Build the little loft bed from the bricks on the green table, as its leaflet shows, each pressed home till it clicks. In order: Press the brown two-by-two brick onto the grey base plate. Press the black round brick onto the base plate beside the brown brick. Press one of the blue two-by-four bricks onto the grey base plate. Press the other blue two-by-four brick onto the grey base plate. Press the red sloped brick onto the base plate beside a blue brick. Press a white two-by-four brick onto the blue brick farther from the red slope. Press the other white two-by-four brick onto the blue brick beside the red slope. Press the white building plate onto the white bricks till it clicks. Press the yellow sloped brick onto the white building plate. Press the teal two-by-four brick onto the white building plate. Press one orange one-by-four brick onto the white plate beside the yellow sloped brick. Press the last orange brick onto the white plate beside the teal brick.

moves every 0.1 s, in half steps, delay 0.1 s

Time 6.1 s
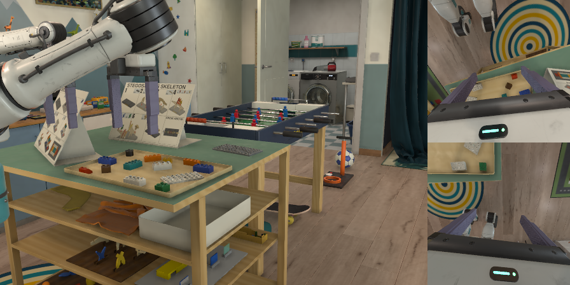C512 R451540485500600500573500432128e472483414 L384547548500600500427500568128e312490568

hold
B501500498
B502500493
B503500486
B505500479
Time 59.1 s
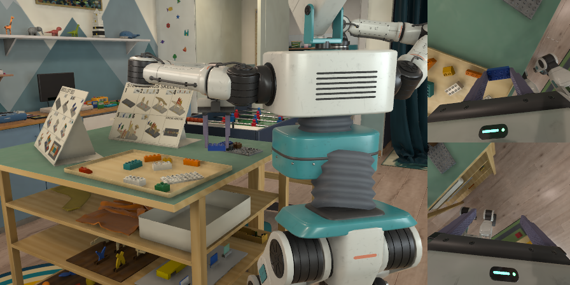C512 R614540621500600500598500518128e684487597 L505578607500600499600500501062e450507556

L551502595502446500500
L551500595502444500500
L551500595502444500500
L552502597502446502500
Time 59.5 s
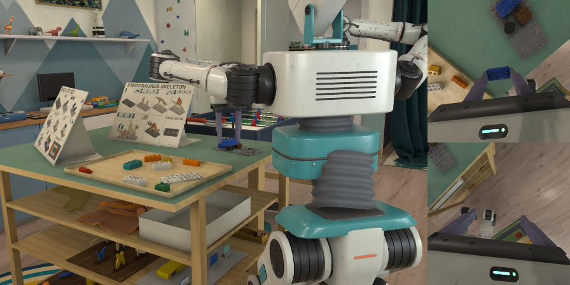C512 R614540621500600500598500518128e684487597 L516578627500600498591501542062e464506575

L549504596504446501500
L549506592504450499500
L541514579502462500500
L532522562502474502500
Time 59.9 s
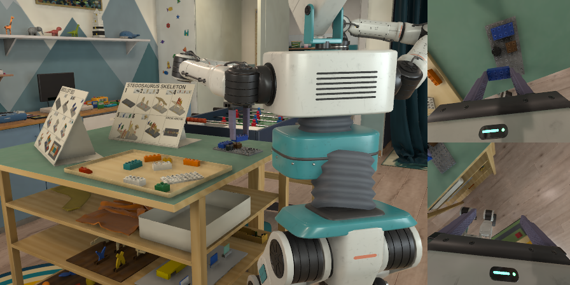C512 R614540621500600500598500518128e684487597 L527580646500600498571501571062e481507588

L516524538
L505522517502496500500
L501512508
hold
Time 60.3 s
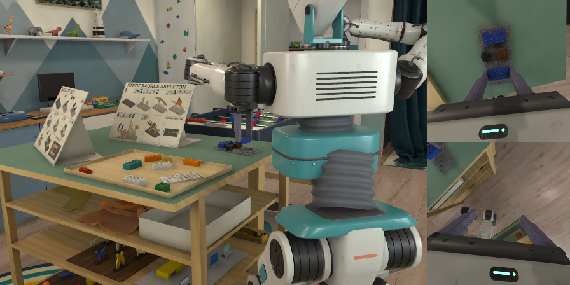C512 R614540621500600500598500518128e684487597 L530584651500600499566500575062e486510591

hold
hold
hold
L498514500
L498526500
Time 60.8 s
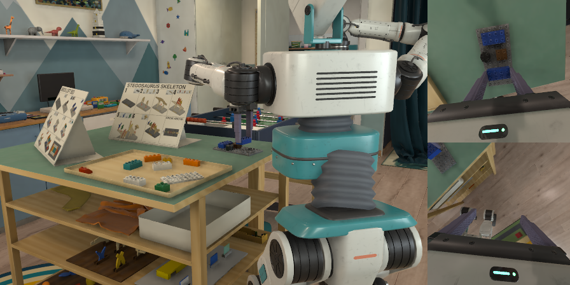C512 R614540621500600500598500518128e684487597 L530585652500600500566500575062e486510591

L498528500
L498522500
L500518500
L500514498
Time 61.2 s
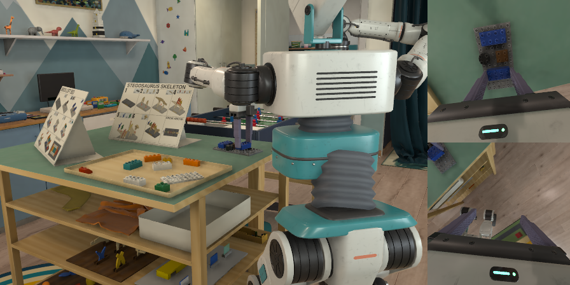C512 R614540621500600500598500518128e684487597 L529590652500600500566500575062e486513591

hold
hold
L498512500
L498522500
L498532498
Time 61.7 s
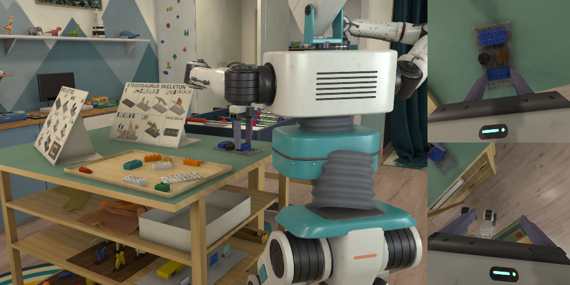C512 R614540621500600500598500518128e684487597 L530591652500600500566500575062e486513591

L498540498
L498538498
hold
hold
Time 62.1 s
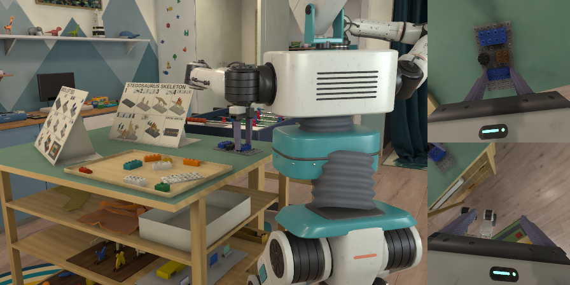C512 R614540621500600500598500518128e684487597 L529591652500600500566500575062e487514591

L498520498
L498506498500500500512
L498502498
hold
hold
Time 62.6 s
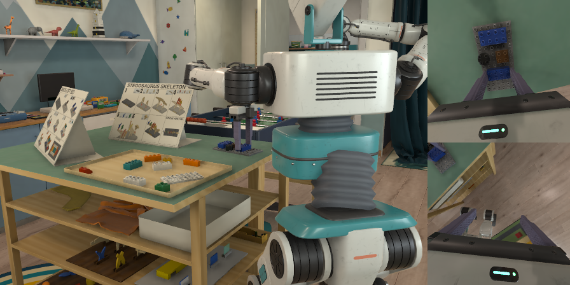C512 R614540621500600500598500518128e684487597 L529591651500600500566500575068e486514591

hold
hold
L500484500
L498468498500500500474
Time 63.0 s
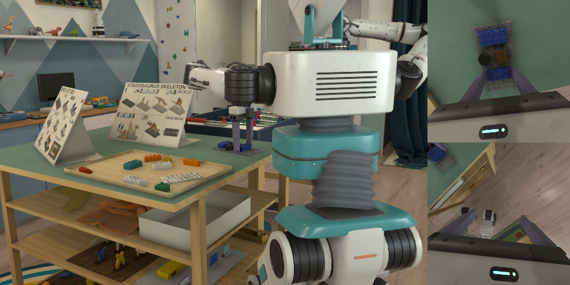C512 R614540621500600500598500518128e684487597 L529591651500600500566500575074e486513591

L480452489500502500500e482468491
L458448476498506500500
L430460464500514500500
L412480455500522500500
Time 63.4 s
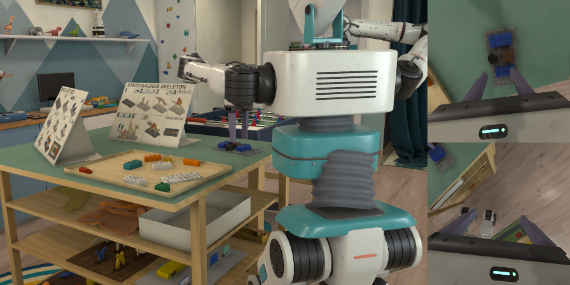C512 R614540621500600500598500518128e684487597 L520581647500600500570500571048e477507585

L403494450498528500500
L403498450498530500500
L403500450498532500500
L403500450498532500500
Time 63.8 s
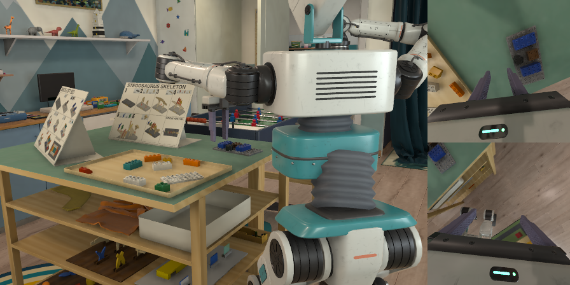C512 R614540621500600500598500518128e684487597 L499580636500600500584500554048e461507572

L403500448498532500500
L403500448500532500500
L403500450500532500500e459500430
L403500450498532502500
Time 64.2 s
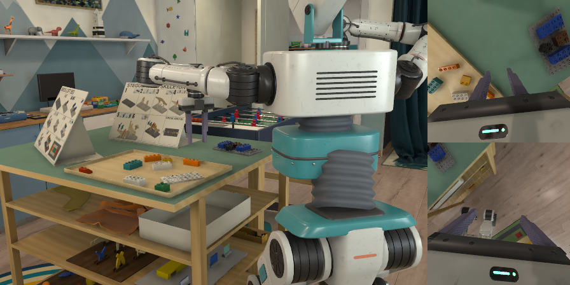C512 R614540621500600500598500518128e684487597 L478580626500600500595500532048e449508556

L403500450498532502500
L403502450500532500500
L403500450500534500500
L403500450498534500500
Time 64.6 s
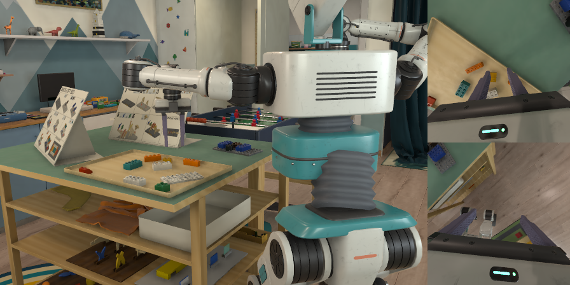C512 R614540621500600500598500518128e684487597 L457580615500600500600500508048e443511541

L403500450498532500500
L401500451500532500500
L403500448500532502500
L403500450500532502500
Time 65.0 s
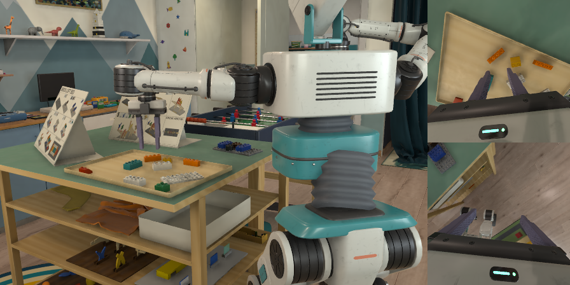C512 R614540621500600500598500518128e684487597 L435580604500600500599500484048e441513529

L403500450498534502500
L403500450498534500500
L403500450500532500500
L403502450500532502500e502496486
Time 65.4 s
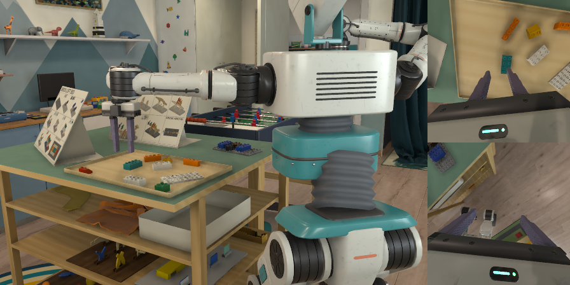C512 R614540621500600500598500518128e684487597 L414579593501600500592499460048e440514523

L405504450500530502500
L408506454500526502500
L419514460498518502500
L437518469498510502500
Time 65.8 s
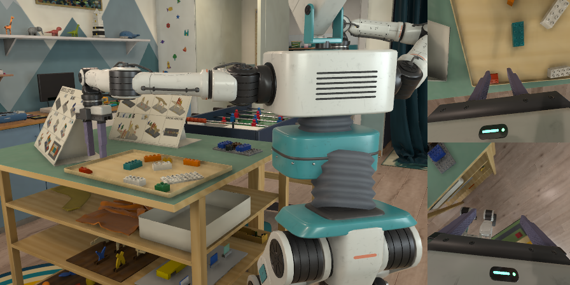C512 R614540621500600500598500518128e684487597 L394581583500600500583500444048e440514524

L461522482500506502500
L480520491
L494512499
hold
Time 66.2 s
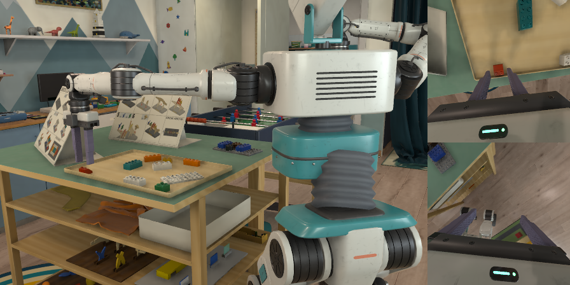C512 R614540621500600500598500518128e684487597 L389585581500600500581500442048e440515526

hold
hold
L500512500
L500524502500498500500
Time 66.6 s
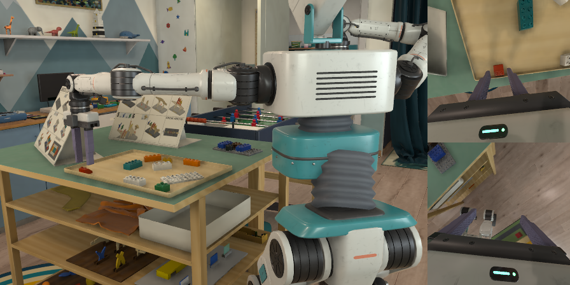C512 R614540621500600500598500518128e684487597 L389586581499600500582501442048e440515526

L500530502
L500528502500500500471
L500520500
hold
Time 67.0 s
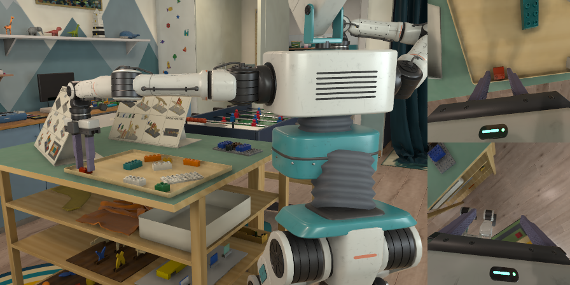C512 R614540621500600500598500518128e684487597 L389592581500600500582500442048e440516527

L500502500
hold
hold
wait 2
L500488498
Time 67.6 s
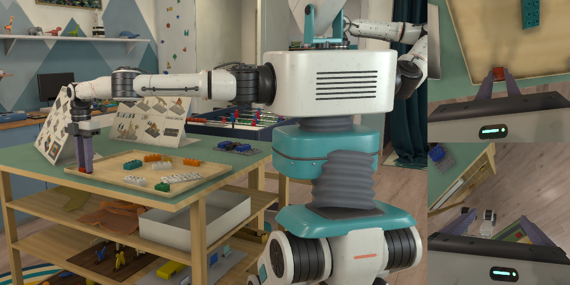C512 R614540621500600500598500518128e684487597 L389592581500600500582500442030e440516527

L502470500
L513450504
L526440514500502498500
L555450526498510498500
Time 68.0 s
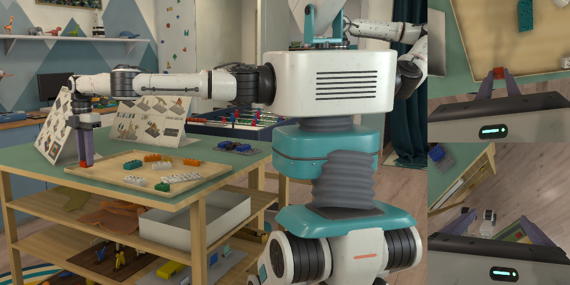C512 R614540621500600500598500518128e684487597 L392582582500600500581500442030e440515525

L581470536498518500500
L594488542500526500500
L598498543500532498500
L598502543500536498500
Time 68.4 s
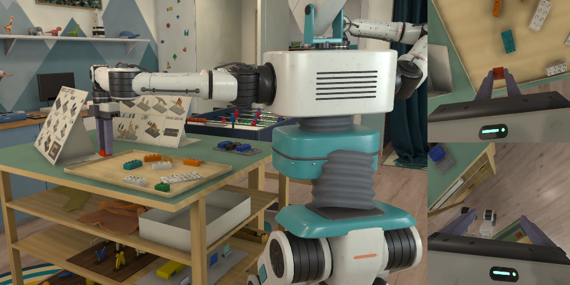C512 R614540621500600500598500518128e684487597 L410578591499600499569500428030e440514522

L598500543500536498500e502492512
L598500543500536498500e502488516
L596500546502536498500
L596500544500534498500
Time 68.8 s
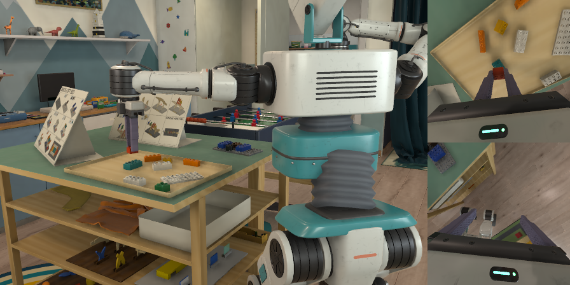C512 R614540621500600500598500518128e684487597 L432578600499600500547501412030e440513525

L598500543500534498500
L598500543500536498500
L596500544500536498500
L596500544500534498500
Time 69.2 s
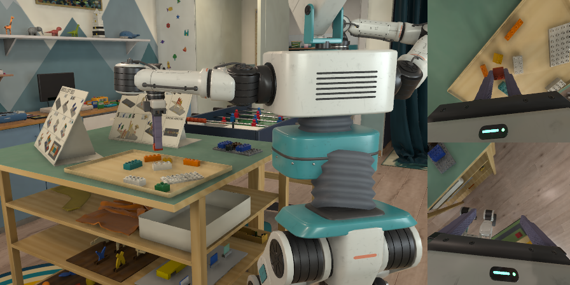C512 R614540621500600500598500518128e684487597 L453578609499600499522500403030e442511535

L596500544502534498500e515486558
L596500544502536500500
L596500544500536500500
L598500543500536498500
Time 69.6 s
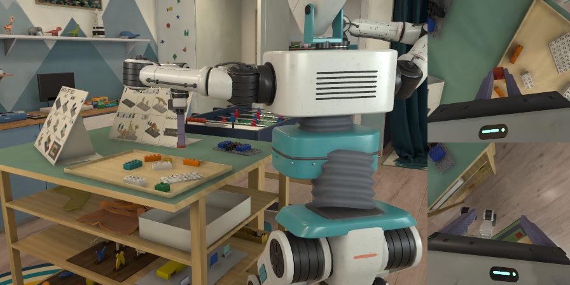C512 R614540621500600500598500518128e684486597 L474578618499600500496500400030e446509549

L596500544500534498500
L596500544502534500500
L596500544502536500500e545490570
L596500544500536500500
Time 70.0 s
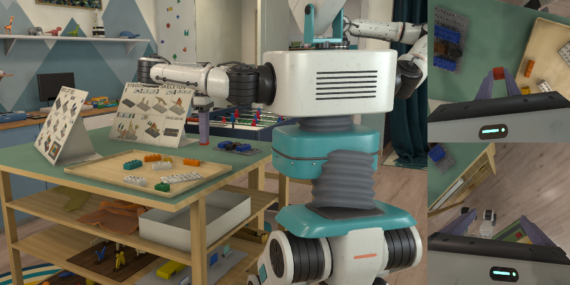C512 R614540621500600500598500518128e684487597 L495578628499600500469500405030e455508565

L596500544500534500500
L596500544500534498500
L596500544502534498500
L596502544502532500500
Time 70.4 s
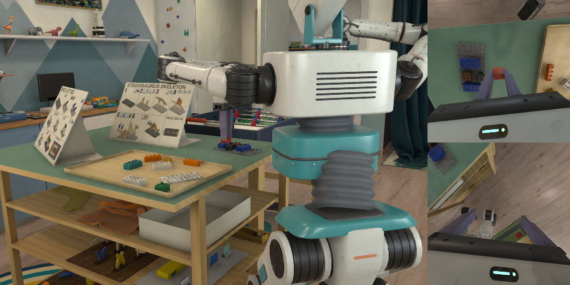C512 R614540621500600500598500518128e684487597 L514578636500600499448499414030e465507576

L592506542502526500500
L579514536502516500500
L559522527502508500500
L535522517502504498500
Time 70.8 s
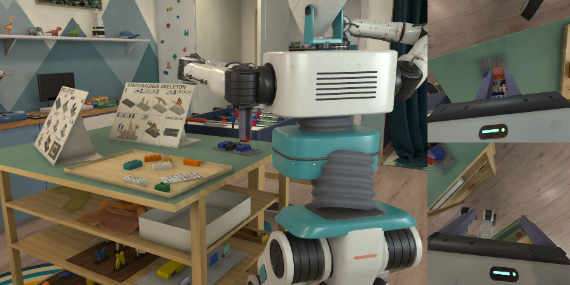C512 R614540621500600500598500518128e684487597 L534581645499600500435499424030e484510589

L515518508
L504512501500500500500
hold
hold
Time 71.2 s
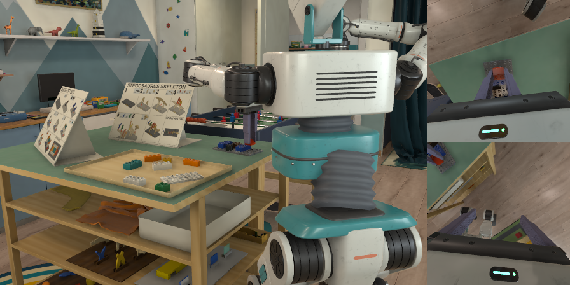C512 R614540621500600500598500518128e684487597 L536584645500600500434500425030e485511590

hold
L500512502
L500524502500502500500
L498528502
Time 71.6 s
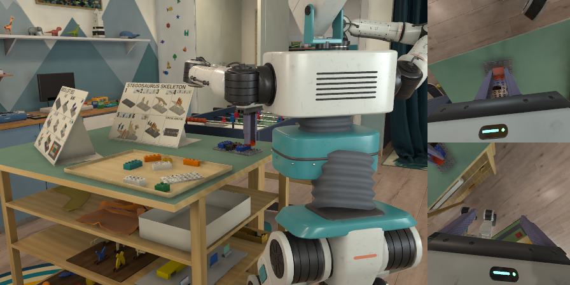C512 R614540621500600500598500518128e684487597 L536586646500600500434500425030e485512590

L498522502
L498516500
L500512500e502498502
hold
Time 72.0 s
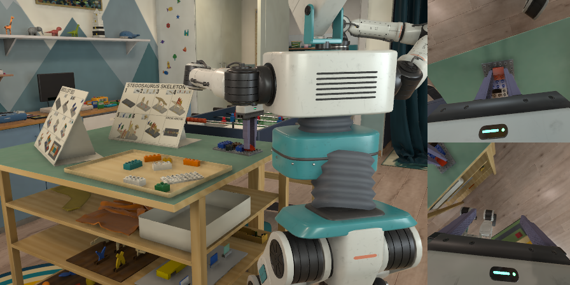C512 R614540621500600500598500518128e684487597 L536590646500600500433499425030e486514591

hold
L500502500
hold
L500504500
L500510500
L500520500
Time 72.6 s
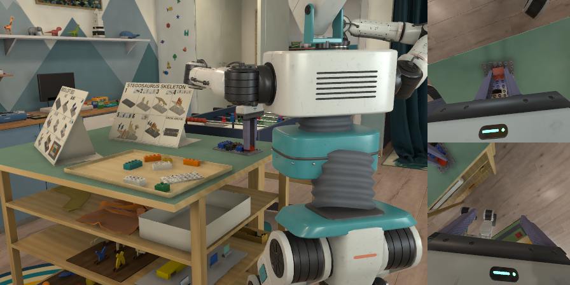C512 R614540621500600500598500518128e684486597 L536591646500600500433500425030e486513591

L500530500
L500534500
L498536500
hold
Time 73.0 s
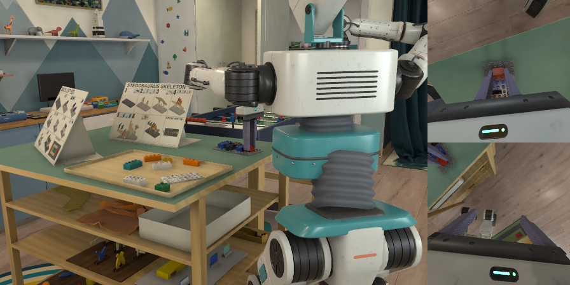C512 R614540621500600500598500518128e684486597 L536591646500600500433500425030e486514591

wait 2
L500518500
L500504500498500500512
L500500500
L500500498500500500500
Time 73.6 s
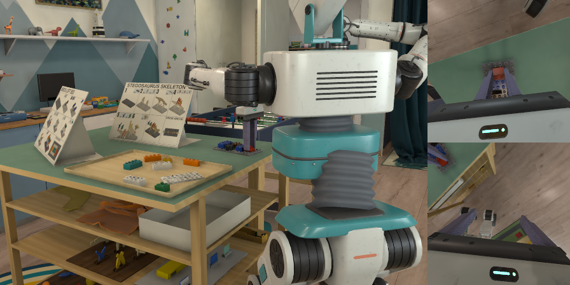C512 R614540621500600500598500518128e684487597 L536591646500600500433500425030e486514591

hold
hold
hold
hold
hold
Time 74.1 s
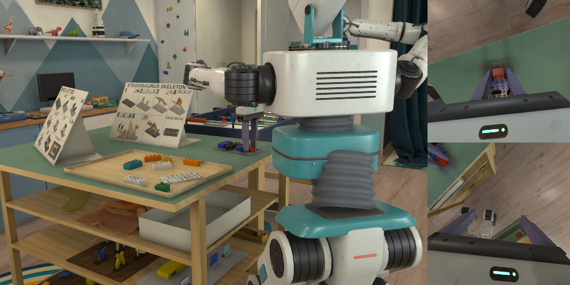C512 R614540621500600500598500518128e684486597 L536591646500600500433500425042e486514591

L500486500
L496468499500498500506
L478452487500494500500
L457448470500490500500
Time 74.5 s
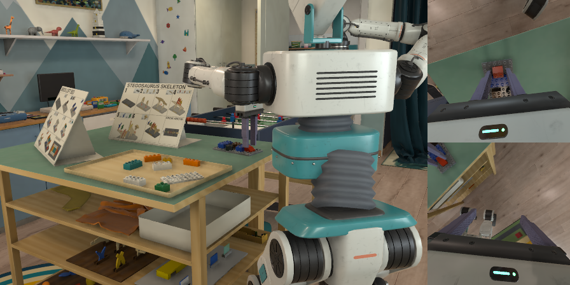C512 R614540621500600500598500518128e684486597 L534585645500600500435500424042e483511589

L432462454500480500500
L416482442500468500500
L409496437498464500500
L407500438498464500500
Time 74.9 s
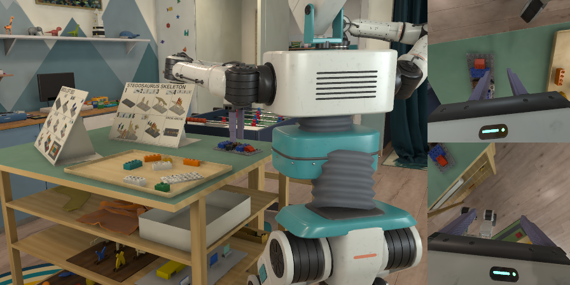C512 R614540621500600500598500518128e684487597 L517580633500600501452500412048e466508578

L407500438498464500500
L409500435498462500500e434498417
L409500435498462500500e442498414
L409500437498464500500e447504409
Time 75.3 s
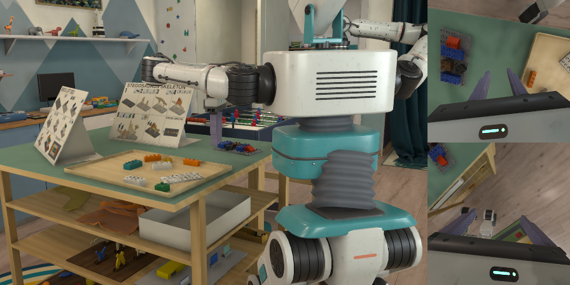C512 R614540621500600500598500518128e684487597 L497580620500600500478500402048e451508560

L409500437498464500500e455508410
L409502437498464500500e464508411
L408500440500464500500
L407500438500464500500
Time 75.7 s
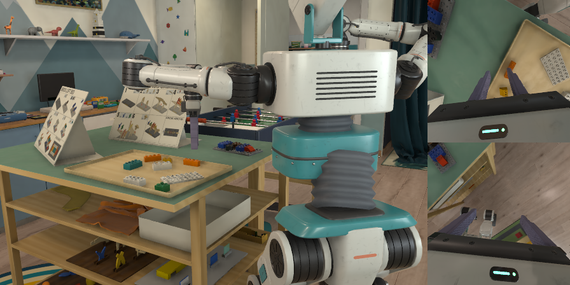C512 R614540621500600500598500518128e684487597 L476580607500600501505501400048e443510539

L409502437498464500500
L414506441498466500500
L425514449498474502500
L439520459498484502500
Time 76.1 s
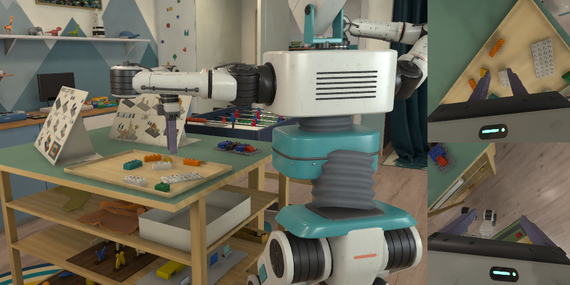C512 R614540621500600500598500518128e684487597 L458581594500600500529500404048e440514521

L461522474
L482520489
L493512497
hold
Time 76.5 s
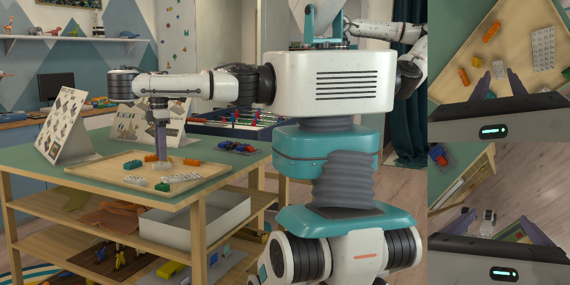C512 R614540621500600500598500518128e684487597 L452585590500600500532500405048e440515516

hold
L500512498
L498524498
L498530498
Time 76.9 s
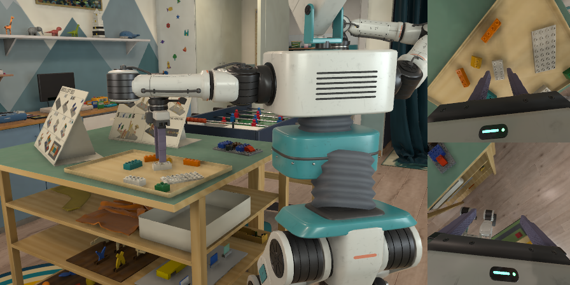C512 R614540621500600500598500518128e684487597 L452588590500600500532500405048e440516516

L500530500500500500471
L500520500
L500508500
hold
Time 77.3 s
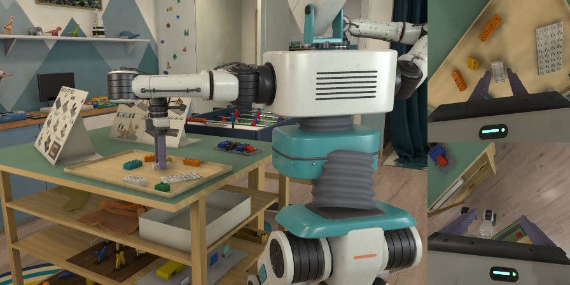C512 R614540621500600500598500518128e684487597 L452592590500600500532500405036e440516517

hold
hold
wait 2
L500486500
L502468502
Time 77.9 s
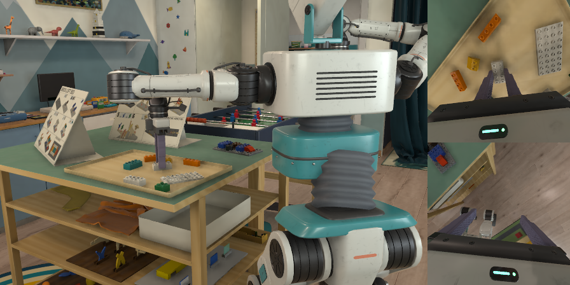C512 R614540621500600500598500518128e684487597 L452591590500600500532500405030e440516516

L510448513
L521438529500498500500
L539452555500492500500
L556472576500486500500e505476586
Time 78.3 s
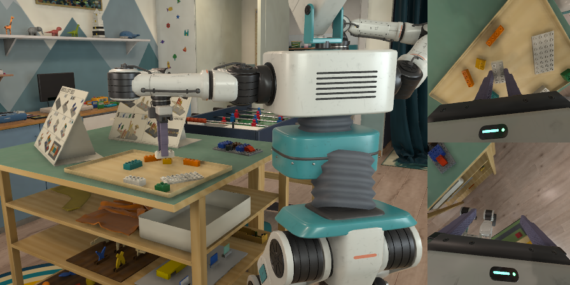C512 R614540621500600500598500518128e684487597 L457580596500600500535500406030e440514523

L566490587500482500500e514470603
L567496591500480500500
L565498589502482500500
L567500589502482500500
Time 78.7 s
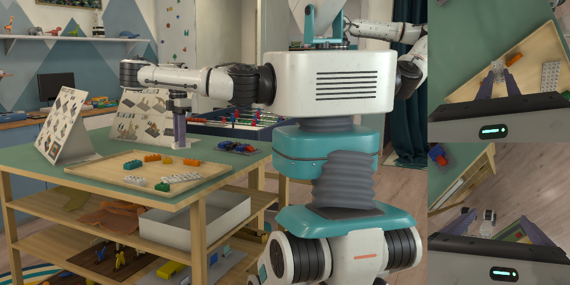C512 R614540621500600500598500518128e684487597 L471578615500600499547499412030e445509546

L567500589502482500500
L567500589502482500500
L564498587502482500500
L564498587502482500500
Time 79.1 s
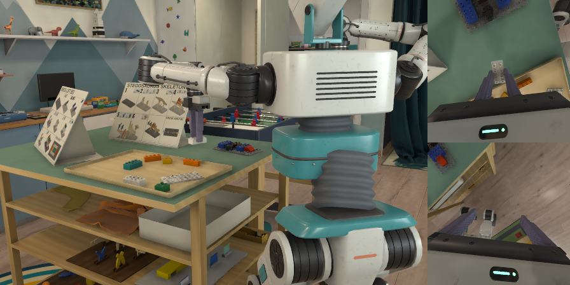C512 R614540621500600500598500518128e684487597 L486578634500600499559499419030e456508566

L567498589502482500500
L567500589502480502500
L565502589502482502500
L562504585502484502500
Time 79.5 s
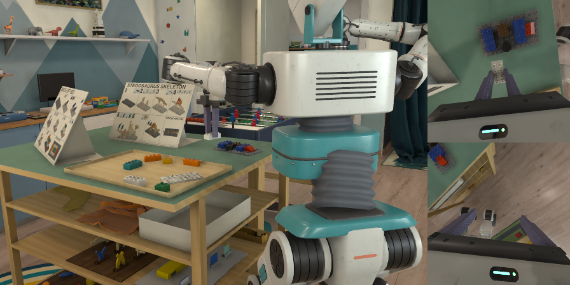C512 R614540621500600500598500518128e684487597 L501578654500600499570499429030e474508584

L554512573502488500500
L542520560504492499500
L524522539
L509520519
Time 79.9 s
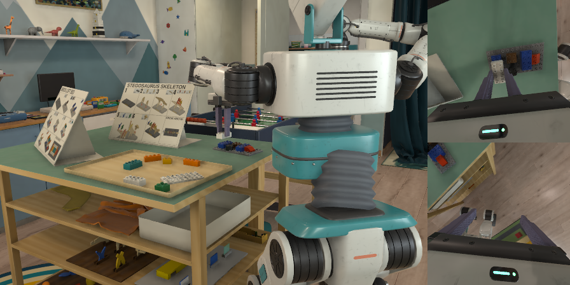C512 R614540621500600500598500518128e684487597 L511582666500600500575499433030e492512593

L501512506500500502500
hold
hold
hold
